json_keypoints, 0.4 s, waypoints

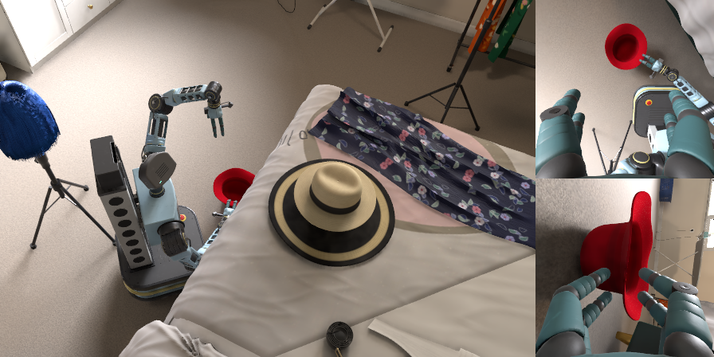R 433 172 162, 42 82 -39, 22 32 92, 36, tips 19 -26 131, 19 26 131, -19 26 131, -19 -26 131. L 397 299 714, 0 0 -100, 0 -100 0, 112, tips 19 66 131, 19 -66 131, -19 -66 131, -19 66 131. Camera 71 -1253 2389, 22 56 -80, 95 -32 4
{"right": {"points": [383.4, 73.0, 208.7, 427.0, 162.8, 136.3, 439.5, 180.9, 188.0], "thumb": [18.9, -26.3, 130.9], "index": [18.6, 26.2, 130.9], "middle": [-18.6, 26.0, 131.2], "ring": [-18.6, -25.8, 130.9]}, "left": {"points": [397.6, 299.5, 833.9, 397.4, 233.6, 713.9, 397.3, 365.3, 713.9], "thumb": [18.6, 66.1, 131.0], "index": [18.6, -66.1, 131.0], "middle": [-18.6, -66.1, 131.0], "ring": [-18.6, 66.1, 131.0]}}

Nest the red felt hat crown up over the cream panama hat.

{"right": {"points": [390.6, 87.1, 200.3, 434.2, 176.6, 127.7, 446.7, 194.8, 179.3], "thumb": [18.9, -26.4, 130.9], "middle": [-18.6, 26.1, 131.2], "ring": [-18.6, -25.9, 130.8]}, "left": {"points": [397.6, 299.5, 833.7, 397.3, 233.6, 713.8, 397.3, 365.3, 713.7]}}
